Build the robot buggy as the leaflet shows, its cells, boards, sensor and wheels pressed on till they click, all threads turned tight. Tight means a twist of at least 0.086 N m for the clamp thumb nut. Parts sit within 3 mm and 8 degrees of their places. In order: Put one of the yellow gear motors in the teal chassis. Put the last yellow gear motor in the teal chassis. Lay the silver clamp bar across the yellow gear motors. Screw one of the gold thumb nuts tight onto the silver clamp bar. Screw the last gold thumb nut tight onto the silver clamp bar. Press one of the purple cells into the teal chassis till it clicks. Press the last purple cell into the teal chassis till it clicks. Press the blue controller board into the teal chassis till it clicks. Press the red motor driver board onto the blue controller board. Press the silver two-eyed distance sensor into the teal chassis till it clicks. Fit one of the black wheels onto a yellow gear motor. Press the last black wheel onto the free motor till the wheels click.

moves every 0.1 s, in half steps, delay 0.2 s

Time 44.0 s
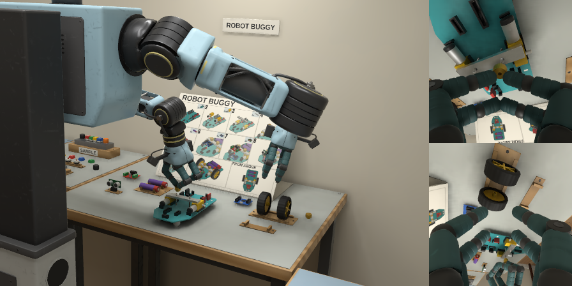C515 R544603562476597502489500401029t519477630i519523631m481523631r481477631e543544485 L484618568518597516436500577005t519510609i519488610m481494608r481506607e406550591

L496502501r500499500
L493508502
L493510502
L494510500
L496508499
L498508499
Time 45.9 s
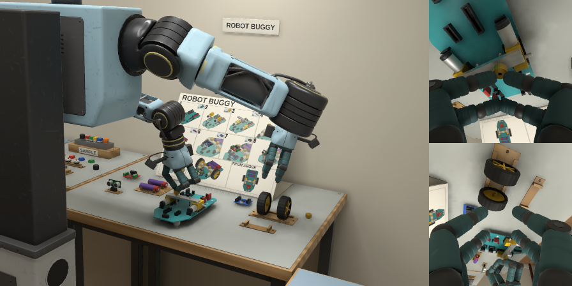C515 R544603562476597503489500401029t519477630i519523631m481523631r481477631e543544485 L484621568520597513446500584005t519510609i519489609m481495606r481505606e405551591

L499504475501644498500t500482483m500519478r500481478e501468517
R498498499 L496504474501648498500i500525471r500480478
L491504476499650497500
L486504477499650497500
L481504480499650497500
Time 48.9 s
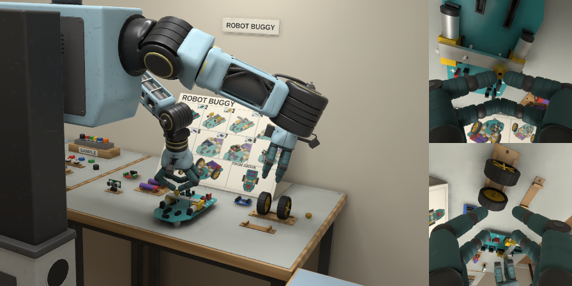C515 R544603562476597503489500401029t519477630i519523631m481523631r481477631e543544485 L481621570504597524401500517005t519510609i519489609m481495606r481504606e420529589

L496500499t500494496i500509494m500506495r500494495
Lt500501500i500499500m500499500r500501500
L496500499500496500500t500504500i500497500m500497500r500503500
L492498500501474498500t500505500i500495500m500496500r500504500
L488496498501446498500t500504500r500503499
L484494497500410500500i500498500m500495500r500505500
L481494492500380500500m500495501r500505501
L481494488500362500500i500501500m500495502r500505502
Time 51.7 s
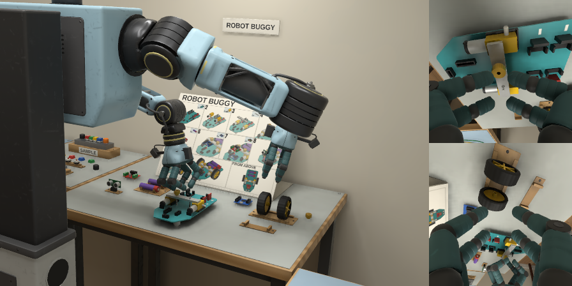C515 R544603562476597502489500401029t519477630i519523631m481523631r481477631e543544485 L484620562520597488550500587013t519515609i519485609m481486609r481515609e405542595

L494502519501354498500
L491504516501372498500
L490504512501396498500
L493502508501434498500
L495500503
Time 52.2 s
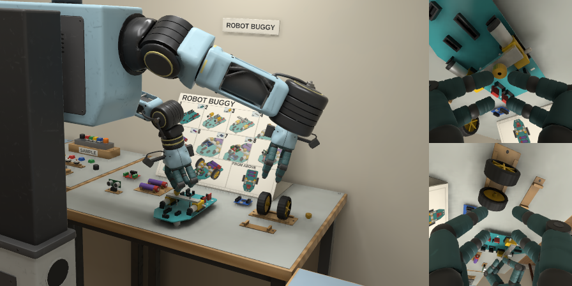C515 R544603562476597502489500401029t519477630i519523631m481523631r481477631e543544485 L484620567522597509460500592013t519515609i519485609m481486609r481515609e405548593

L496500501500488500500
hold
hold
hold
L498500499502502501500t500495500i500505500m500504500r500495500
L498500499500506500500
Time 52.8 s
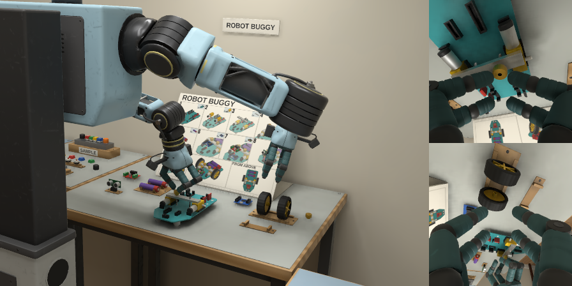C515 R544603562476597502489500401029t519477630i519523631m481523631r481477631e543544485 L484621568518597515436500576013t519515609i519485609m481486609r481515609e405551591

L499498497500508500500m500504500r500495500
L498498499500510500500t500499500i500499500m500504500r500495500
L498500499500510500500t500501500m500504501r500495500
L499500497500514500500m500504501r500495500
L500502494500532500500m500505500r500496500
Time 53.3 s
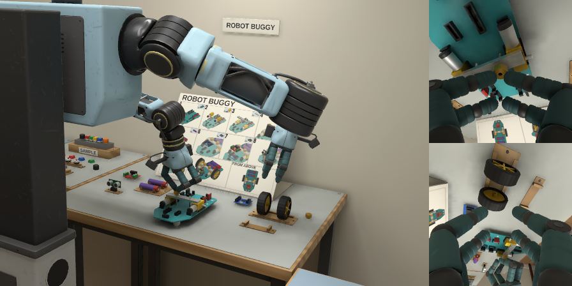C515 R544603562476597503489500401029t519477630i519523631m481523631r481477631e543544485 L484621568519597514439500579006t519511609i519488609m481490609r481509609e405550591

L503502490500556500500t500496498i500506497m500505496r500495496e498482512
L502502486500590500500t500491494i500513491m500511490r500489490e497476516
L503502482500618500500t500493496i500510494m500508492r500492492e497472518
L500504479500636500500m500507494r500493494e495474515
L496502478499644497500r500493494e503476511
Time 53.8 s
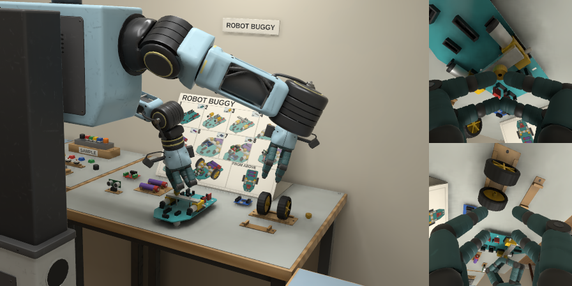C515 R544603562476597503489500401029t519477630i519523631m481523631r481477631e543544485 L485621566522597507472500596006t519510608i519488608m481494608r481505608e405548593

L492502479499646497500i500510494m500508494r500492494
L489502482499646497500t500493496i500511493r500491493
L484502483499646497500t500493495i500511492m500509493
L481502486498648499500
L478502489498648499500t500492495i500513491m500510492r500490492
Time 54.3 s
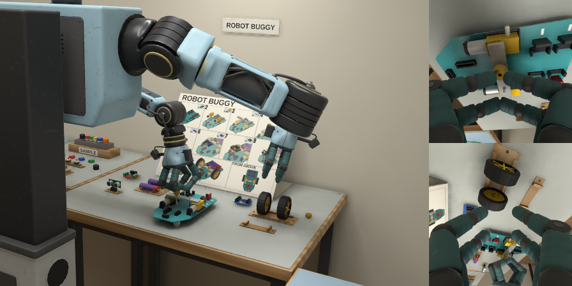C515 R544603562476597503489500401029t519477630i519523631m481523631r481477631e543544485 L484621561517597484567500574006t519510608i519488608m481494608r481505608e406543595

L476502495498648499500
L477502499498646499500t500491494i500514490m500511491r500489491
L476502503498648499500
L477504506498648499500i500515489m500512490r500488490
L480502511497648501500
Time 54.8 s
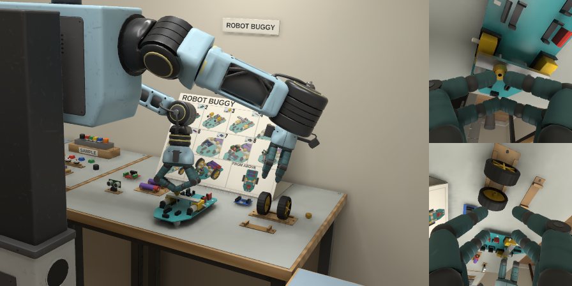C515 R544603562476597503489500401029t519477630i519523631m481523631r481477631e543544485 L479621560494597477598501478006t519510608i519488608m481494608r481505608e412541592

L483502514499646502500t500490493i500516488m500513489r500487489
L486502517499648502500
L490502520499648502500t500489492i500517487m500514488r500486488
L494502521499648502500i500517486m500514487r500486487
L498502520499648502500
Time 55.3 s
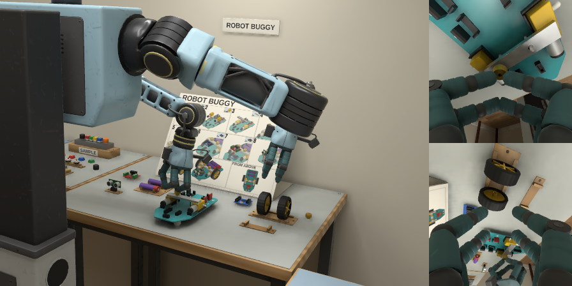C515 R544603562476597502489500401029t519477630i519523631m481523631r481477631e543544485 L476621563478597491540500408006t519510608i519488608m481495608r481504608e419539587

L502502520500648500500t500488491i500518485m500515486r500485486
L507502517500648500500i500519484r500485485
L510502514502646501500t500488490i500519483m500516485r500484485
L514502510501646503500
L515502507501644503500t500487490i500520482m500516484r500484484e487490515
